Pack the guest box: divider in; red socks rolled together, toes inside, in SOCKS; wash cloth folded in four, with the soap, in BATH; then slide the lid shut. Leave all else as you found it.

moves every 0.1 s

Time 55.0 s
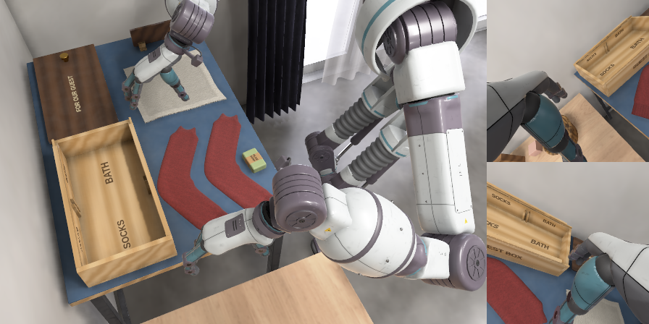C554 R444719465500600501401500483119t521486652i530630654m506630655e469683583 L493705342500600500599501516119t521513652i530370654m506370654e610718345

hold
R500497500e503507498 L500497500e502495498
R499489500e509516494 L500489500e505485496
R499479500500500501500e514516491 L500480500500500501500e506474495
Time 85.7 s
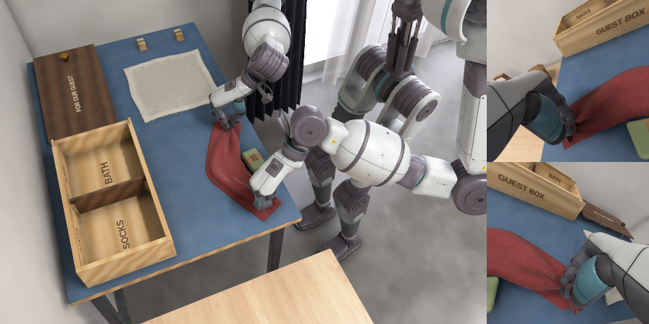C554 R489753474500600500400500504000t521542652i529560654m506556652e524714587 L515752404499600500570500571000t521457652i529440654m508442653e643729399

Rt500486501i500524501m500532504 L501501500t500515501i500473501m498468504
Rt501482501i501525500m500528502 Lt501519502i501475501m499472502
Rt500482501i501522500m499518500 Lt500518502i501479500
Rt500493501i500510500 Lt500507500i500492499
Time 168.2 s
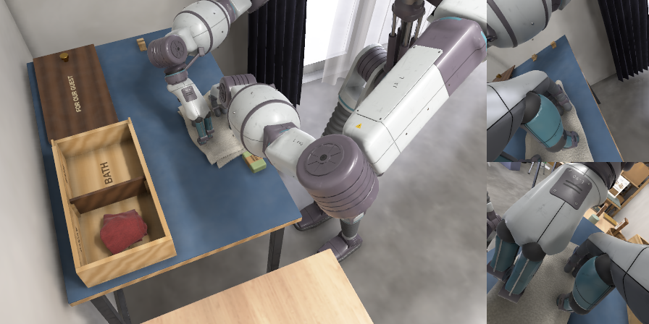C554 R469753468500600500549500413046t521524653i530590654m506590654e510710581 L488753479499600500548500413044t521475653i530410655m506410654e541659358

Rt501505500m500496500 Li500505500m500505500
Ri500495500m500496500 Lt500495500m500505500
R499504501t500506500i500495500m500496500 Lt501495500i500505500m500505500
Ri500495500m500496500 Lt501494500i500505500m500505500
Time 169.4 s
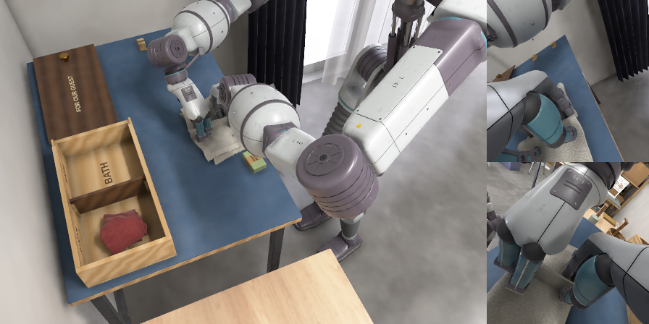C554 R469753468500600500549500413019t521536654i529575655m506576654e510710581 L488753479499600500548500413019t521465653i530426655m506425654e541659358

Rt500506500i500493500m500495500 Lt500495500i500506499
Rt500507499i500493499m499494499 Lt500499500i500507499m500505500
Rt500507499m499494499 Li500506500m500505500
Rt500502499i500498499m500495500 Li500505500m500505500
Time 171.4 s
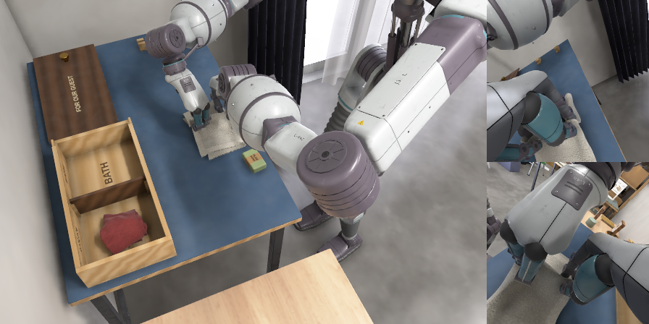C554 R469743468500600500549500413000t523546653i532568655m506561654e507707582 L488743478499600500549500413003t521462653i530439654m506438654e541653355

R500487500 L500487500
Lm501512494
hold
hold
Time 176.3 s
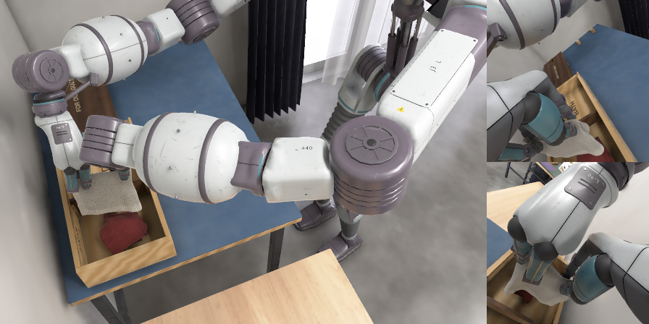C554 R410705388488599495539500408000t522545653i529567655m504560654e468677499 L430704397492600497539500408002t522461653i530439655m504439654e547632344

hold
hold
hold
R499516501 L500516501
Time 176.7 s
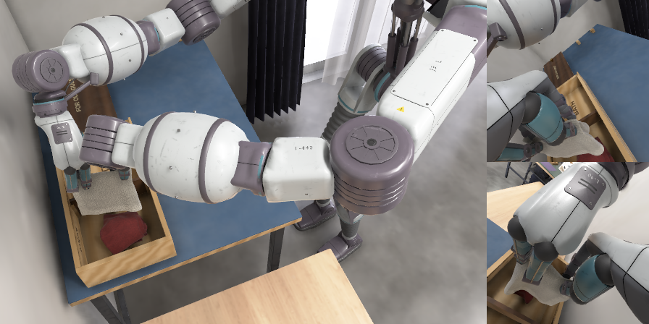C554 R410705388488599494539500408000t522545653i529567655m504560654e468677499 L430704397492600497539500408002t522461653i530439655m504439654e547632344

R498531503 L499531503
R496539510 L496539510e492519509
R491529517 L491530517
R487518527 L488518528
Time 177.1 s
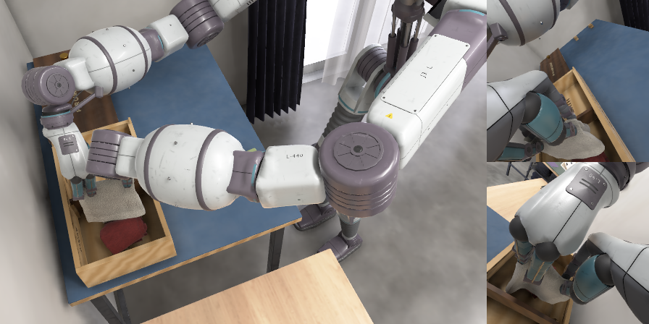C554 R408717392488599495539500408000t522545653i529567655m504560654e470682502 L428717400492600497539501408002t522461653i530438655m504440654e544639348

R486514534 L488515534
R486514536 L487514536e480506520
R485516534 L486516535e480505521
R486520531 L487520532
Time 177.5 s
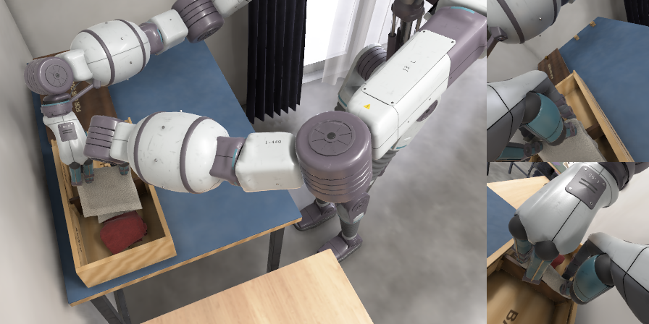C554 R403723406487599494539500408000t522545653i529567655m504560654e470685511 L423723415492600497539500408002t522461653i530439655m504439654e536642356

R487523530 L488523530
R487525529 L488526529
R488526528 L488526529
R489529525 L490529527e486516525
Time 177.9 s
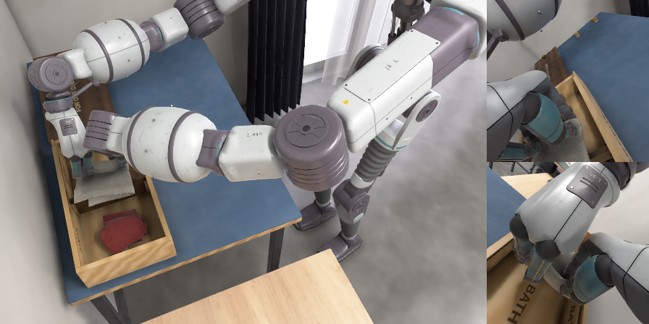C554 R398734418488599494539500408000t522545653i529567655m504560654e471688518 L418733426492600497539500408002t522461653i530438655m504439654e529648366

R490531523 L491531524e488516524
R491530521 L492531521e489517525
R492530521 L493531521e490518525
R491521520 L492523521
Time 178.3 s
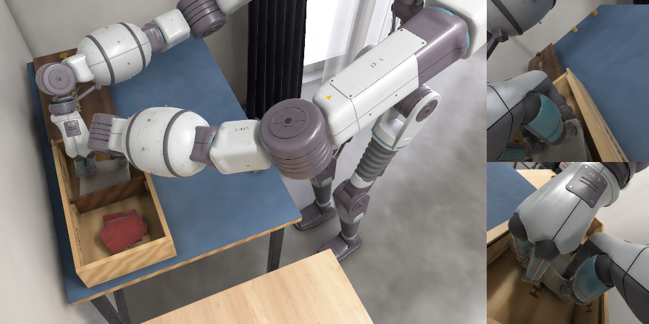C554 R394745426488599494539499408000t522545653i529567655m504560654e472690522 L414744435492600497539500408002t522461653i530439655m504439654e525655377

R491515519 L492515520
R494508513 L495508513
hold
hold
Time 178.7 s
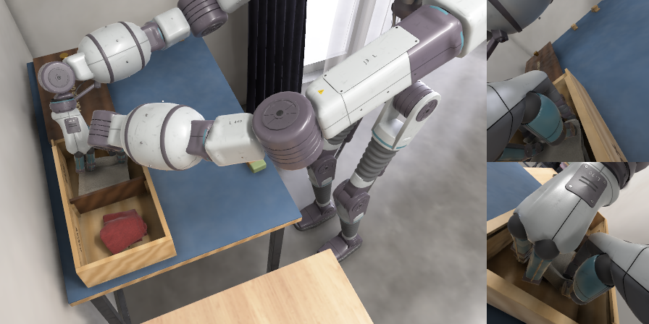C554 R391749433488599494539499408000t522545653i529567655m504560654e472690524 L412749441492600496539500408002t522461653i530438655m504439654e522658383

hold
hold
hold
R500502499 L501502499
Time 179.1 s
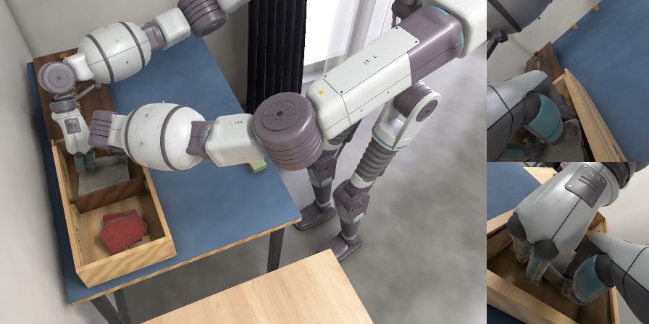C554 R392749433488599494539499408000t522545653i529567655m504560654e472690524 L412749441492600496539500408002t522461653i530438655m504439654e522658383

R501499497t503530488i500479491m502493496 L501500497t503466488i498519491m502506496
R501484495t501511495i501496496m501507499 L502485495t501483495i499501498m502494499
R501466494t500493500i502513500m501518501 L502467494t500501499i499485501m501483501
R501453493t500488500i503515500 L502454493t499506500i499481501m502485500e503470479
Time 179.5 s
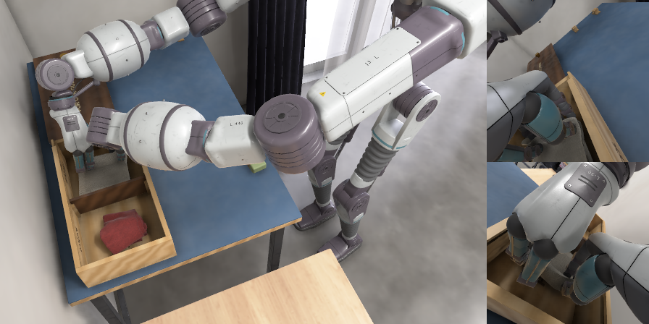C554 R392744432488599495539500408004t522545652i529572655m505567654e471690525 L412743440492600496539500408006t522458653i530432655m505431654e523655378

R502452496t499486501i502513500m501519501 L503453495t500496500i499495499m501496500e502468482
R499460508i501507500m500509500 L506456498t500498501i500499499m501500500
R492467521500501500500t500500501i500498500m500501500 L509459500t500499500i500501499m500499500
R488473530498503500500t500500501i499499500m499500500 L520472498500499499500t500506500i500494500m500493500
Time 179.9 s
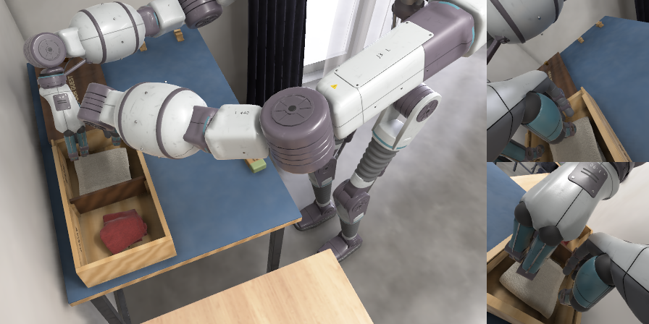C554 R392728433487599495539500408031t521533653i531584655m506583655e469685529 L414726439491600497539500408013t521458653i530425655m506426654e525642370

R489478533496507500500t500497500i499503500m500504500 L533488497t500510500i500491500m500490500e519484470
R491487535494514500500t500492500i500508500m500509500 L541498495501498498500t500512500i500489500m500489500e523488468
R492492536491520500500t500490500i500510500m500511500 L543499494t500512500i500489500m500489500e524489470
R492496538489523500500t500489500i500511500m500511500 L542499494501499498500t500512500i500489500m500489500e525490472
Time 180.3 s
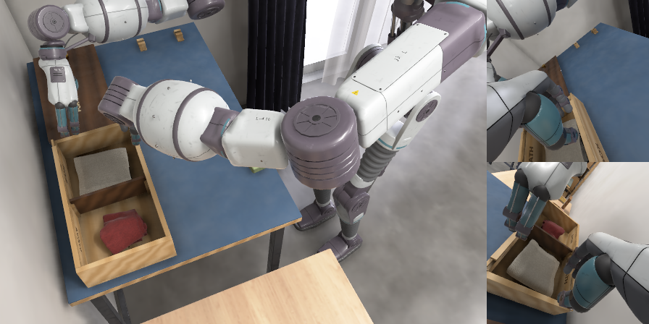C554 R387720446485598490525494403038t521529654i530588655m506588655e472689543 L427721437493600497541500409035t521469653i530414655m506414654e533636358

R492497539489524500500t500488500i500511500m500511500 L542500495501499498500t500511500i500489500m500489500e525491474
R492499539489524500500t500488500i500511500m500511500 L542501496501499498500t500512500i500489500m500489500e525492475
R492499538489524501500t500488500i500511500m500511500 L542500495501499498500t500512500i500489500m500489500e525491476
R493499538489524501500t500488500i500511500m500511500 L542500495501499498500t500512500i500489500m500489500e525491478
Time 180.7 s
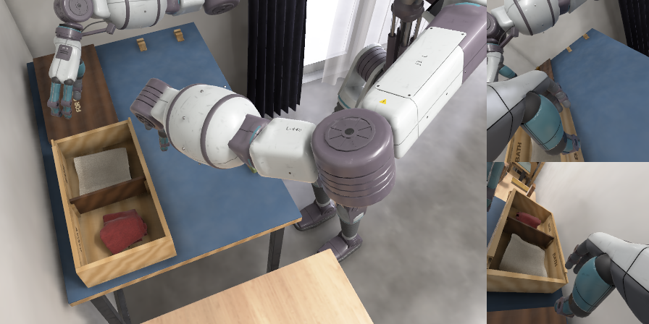C554 R383718464480596480488477403069t521513654i530603655m505603655e483698561 L447721435494600497542500409066t521485653i530399655m506399654e544632347

R494499538489525501500t500490500i500509500m500509500 L543500495501499498500t500512500i500489500m500489500e526492479
R493499539489525501500 L542499495501499498500t500510500i500490500m500490500e526492481
R494500539490524501500 L542501495501499498500e526492482
R493499538490524501500 L541501495501498498500
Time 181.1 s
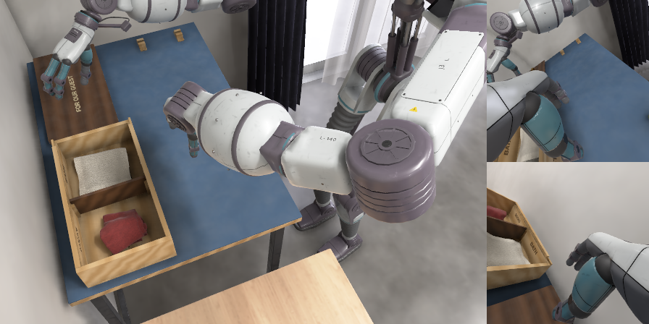C554 R381717477472592474460464416087t521504654i530611655m505612655e497705572 L463720433496600498544500410089t521497653i530387655m506387654e555628338

R494500534490522501500 L542501494
R496501521494515501500 L542500494500499498500
R499501508498506501500 L542500495500499498500
L541500495501499498500e527494486
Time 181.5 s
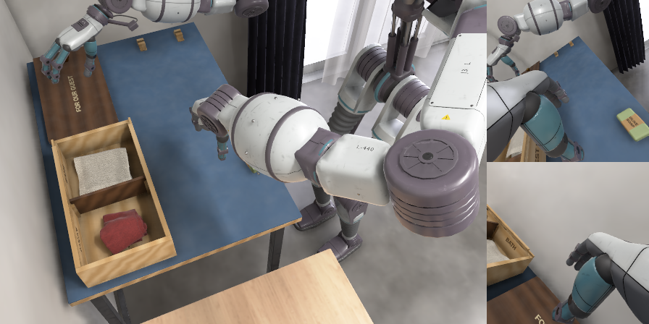C554 R378716489464589472441455433088t521503654i530612655m505612655e506711575 L483720431497600499546500411093t521499653i530386655m506386654e567626331

L541501495501499498500e528494486
L542502497501499498500e529497487
L541504500
R500500500 L534512509500499499500
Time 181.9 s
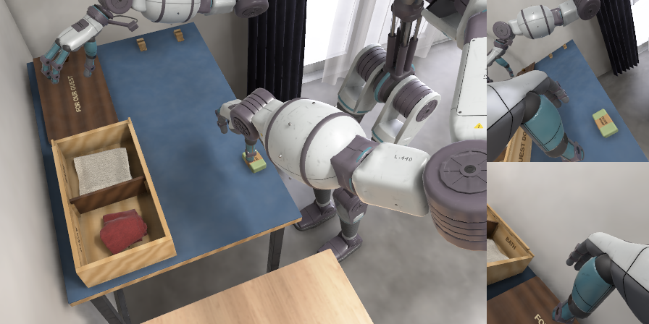C554 R378716489464589472441455433088t521503654i530612655m505612655e506711575 L500721429499600500547501412093t521499653i530386655m506386654e579625326

L525521518500499499500
L516528526
L509528527
L504518518
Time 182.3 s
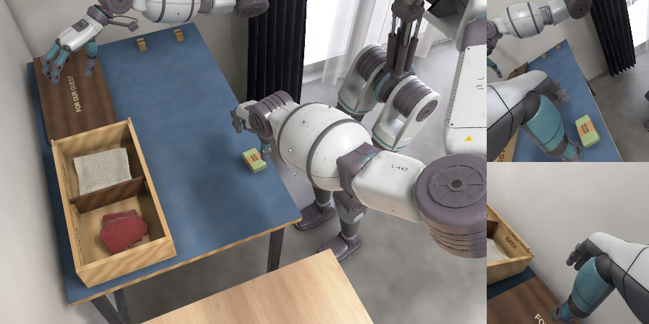C554 R378716489464589472441455433088t521503654i530612655m505612655e506711575 L508730437500600500548500412093t521499653i530386655m506386654e577634328

hold
hold
L501500500
hold
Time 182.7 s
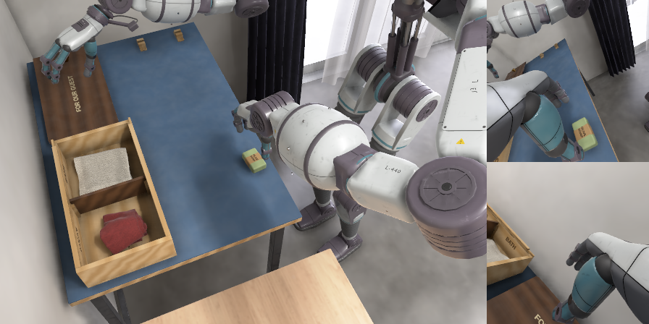C554 R378716489464589472441455433088t521503654i530612655m505612655e506711575 L508733440500600500548500412093t521499653i530386655m506386654e576636328

hold
R499500500
R500499500
R500499500
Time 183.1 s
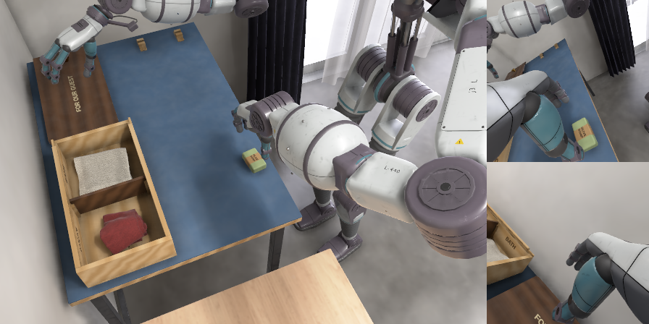C554 R378716489464589472441455433088t521503654i530612655m505612655e506711575 L508733440500600500548500412093t521499653i530386655m506386654e576636328

hold
hold
R494504511499511495500 L500516498e498506502
R487507523497521491500 L500532496e498515503
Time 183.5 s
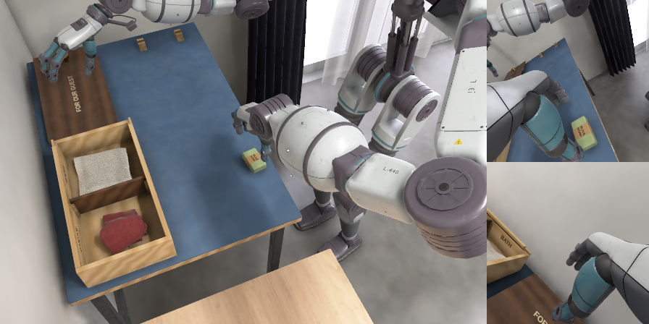C554 R377717492465590475433457440088t521503654i530612655m505612655e506711573 L508737440500600500548500412093t521499653i530386655m506386654e576636329

R484510528497526489500 L501539496e499521504
R484509528497527489500 L500533496e500520504
R484507527497528489500 L500528498500499500500e500516504
R484509528498527489500 L501525500t500498500m500502500
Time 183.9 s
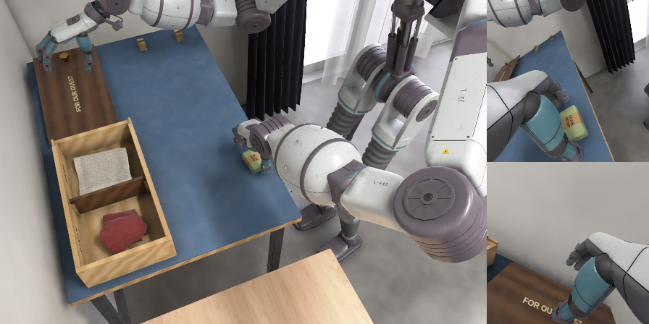C554 R371720503471594481412466468088t521503654i530612655m505612655e508717563 L508749439500600500549500413093t521499653i530386655m506386654e575644330

R483508528498527490500 L500514500t500495500i500504500m500505500
R483509529498527489500 L500505500
R484509528498527489500 Lt500495500m500505500
R483508529498527489500 Lt500496500i500504500m500505500
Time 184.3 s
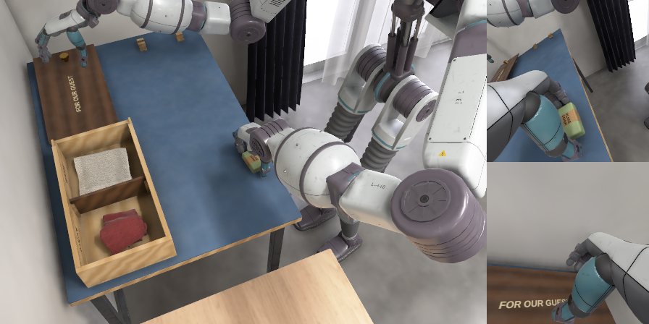C554 R364725516481597486402483510088t521503654i530612655m505612655e504717551 L508753439500600500549500413083t521493653i530390655m506391654e575647331

R483509529498528489500 Lt500496500i500504500m500505500
R483508529498528489500 Lt500496500i500504500m500505500
R483509529499527489500 Lt500496500i500504500m500505500
R483509529499527489500 Lt500496500i500504500m500505500
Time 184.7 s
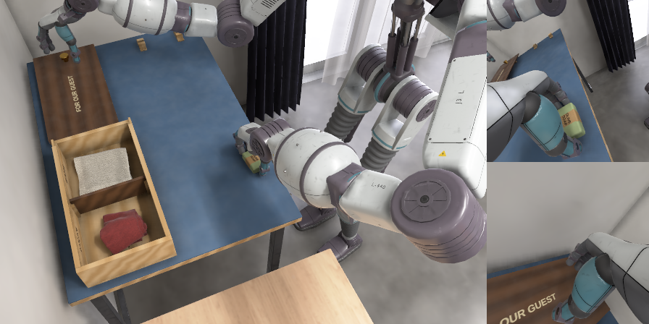C554 R357728529492599487412499547088t521503654i530612655m505612655e495712541 L508753439500600500549500413073t521489653i530395655m506397654e575647331

R483509530498527489500 Lt500496500i500504500m500505500
R483508530498527489500 Lt500496500i500504500m500505500
R483508530498527489500 Lt500501500i500505500m499500500
R483508530498527489500 Li500505500m500499500
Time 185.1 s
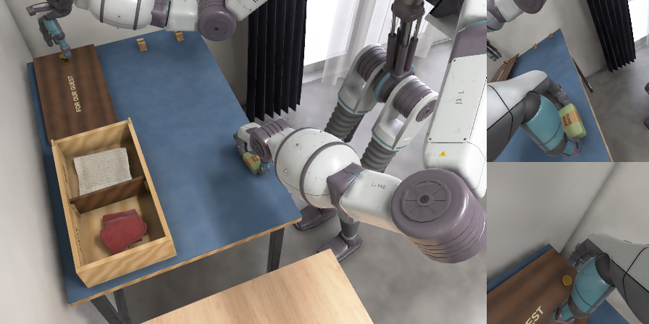C554 R351732541502599483437514576088t521503654i530612655m505612655e482701535 L508753439500600500549500413068t521488653i530399655m506400655e575647331

R483508530498526489500 Li500505500
R484507529498525490500 Lt500495500i500501500m500502500
R490504519499516493500 Lt501489500i500503500m500504500
Lt501485499i500505499m500505499
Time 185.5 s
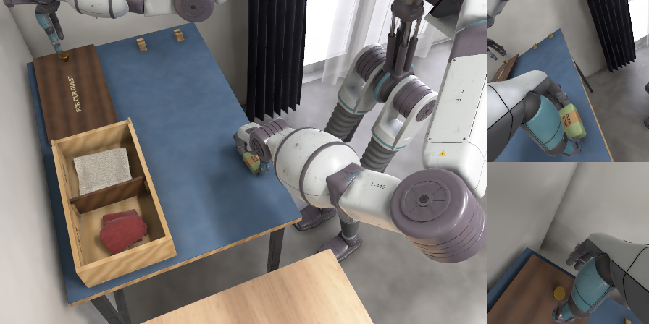C554 R346735551509597478463524590088t521503654i530612655m505612655e467683533 L508753439500600500549500413066t521487653i530400655m506400655e575647331

L501500500
Li500508499m500506499
hold
hold
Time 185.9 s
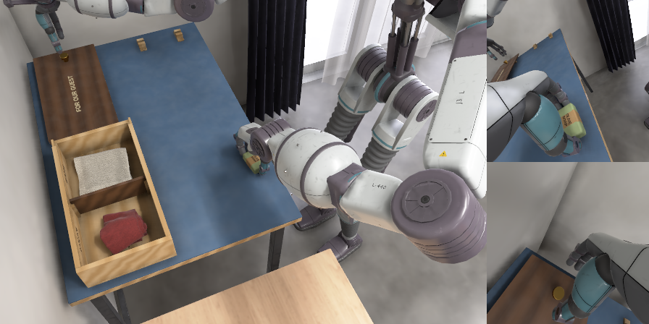C554 R346735551509597479463523590088t521503654i530612655m505612655e467683533 L508753438500600500549500413065t522486653i530400655m506401654e575647331

R499503501 L500478500
R500505502 L499455500
R500505502 L497442500e503463491
R501507503 L496445500e500464494
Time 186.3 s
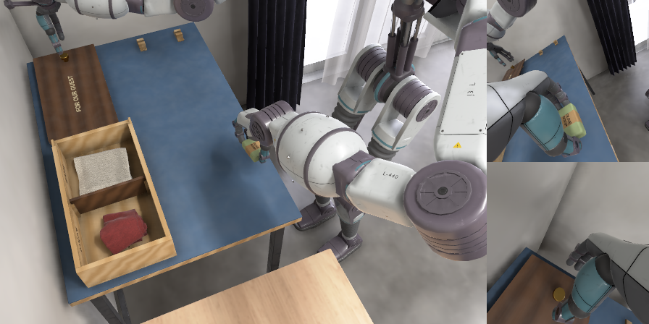C554 R346737551509597479463523590088t521503654i530612655m505612655e467683534 L508736438500600500549500413065t522486653i530401655m506401654e576638329

R500507503500501500500 L482453498500497500500e495471497
R500507502 L466464496500494501500e489480502
R499507502 L453480495500491501500e482491506
R499507502 L447491494500490502500e478499510
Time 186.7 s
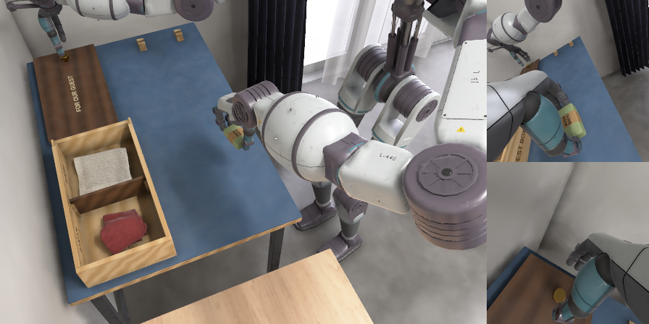C554 R346739552509597479464523590088t521503654i530612655m505612655e467683534 L493723437498600500557501418065t522486653i530401655m506401654e572629329

R499506502 L445499494500490502500e477504511
R500505501 L445500494500490503500e477506512
R500503501 L445500494499490503500e477507513
R501506501 L445500493499489503500e477508514
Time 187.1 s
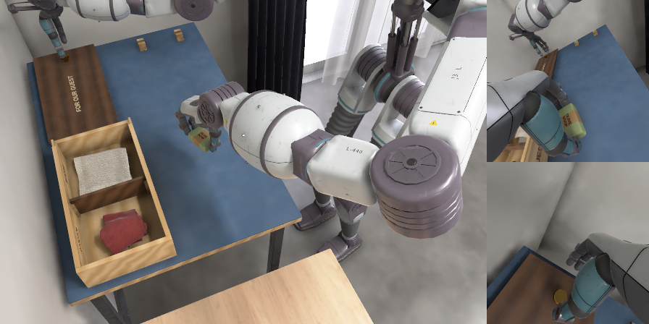C554 R346741553509597479464523590088t521503654i530612655m505612655e467683534 L473723435496600499567502425065t522486653i530401655m506401654e562631334

R500505501 L445500494499489503500e476508515
R500505500 L445500494500490504500e476508516
R500505500 L445501494500490504500e476509518
R500504500 L445500493499489503500e475509519
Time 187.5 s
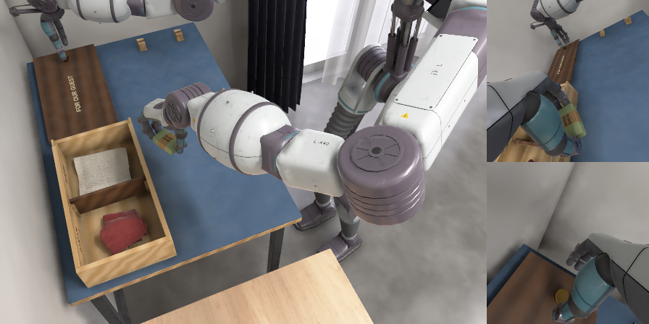C554 R346744553509597479463523590088t521503654i530612655m505612655e467683534 L447722432493600498578505438065t522486653i530401655m506401654e552634341

R500503501 L445500493499489503500e474508521
R501506501 L445502494500490503500e474509522
R500504500 L444500494500490504500e474509524
R499504500 L445501494499489504500e474509526
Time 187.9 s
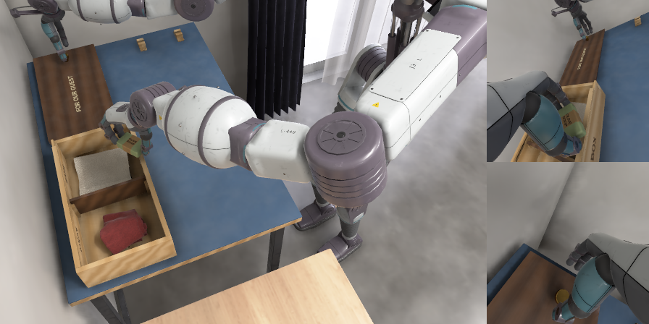C554 R346745553508597479463523590088t521503654i530612655m505612655e467683535 L427722430491600497585507448065t522486653i530401655m506401654e541636350

R500504500 L446506494499488504500t499487499e474512529
R500504501 L450513495499489503500
R500504500 L463526496500493501500
R500505500 L479538497501497498500
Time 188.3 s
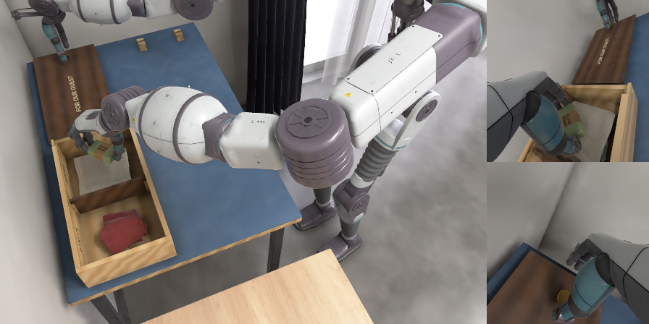C554 R346747553509597479463523590088t521503654i530612655m505612655e467683535 L408727428489599496592508461065t521486653i530401655m506401655e531642363

R501504500 L491545498501499497500
R500503500 L497544498501500497500e494522517
R500503500 L500538499e497518513
R500504500 L501527500
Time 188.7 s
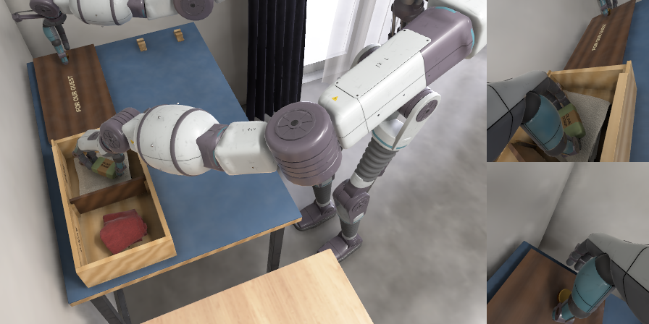C554 R346749553509597479464523590088t521503654i530612655m505612655e467683535 L405744427494600498592505461065t521486653i530401655m506401655e528651370

L501515501
hold
hold
hold
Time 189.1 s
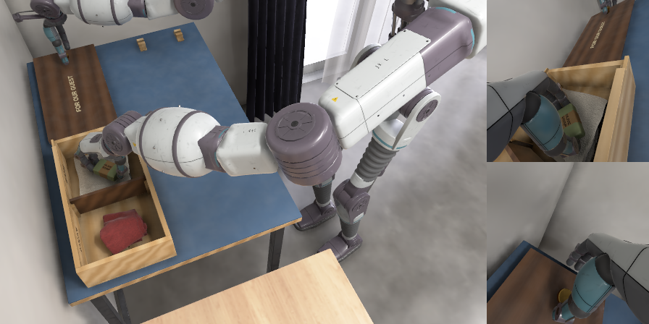C554 R346749553509597479464523590088t521503654i530612655m505612655e467682535 L406747427493600497592505461065t520486653i530401654m506401655e528653371

Rt500499500m500498500 L500504500t502487499
Rt500503500i500496500m500495500 Lt502492500i500503500m500502500
Lt502501500i500495500m500494500
Rm500495500 Lt502507500i500489500m500490500
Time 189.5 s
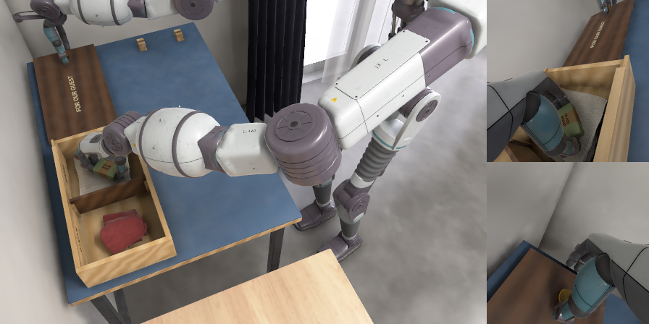C554 R346749553509597479464523590082t521505654i530608655m505608655e467682535 L405748427494600497592505461069t520487653i530398655m505398655e528653371

Rt500498500i500496500m500495500 Lt501508500i500489500m500490500
Ri500496500m500495500 Lt501509500i500491500m500491500
Ri500496500m500495500 Lt501507500i500494500
Rt500498500i500496500m500495500 Lt501506500m501496500
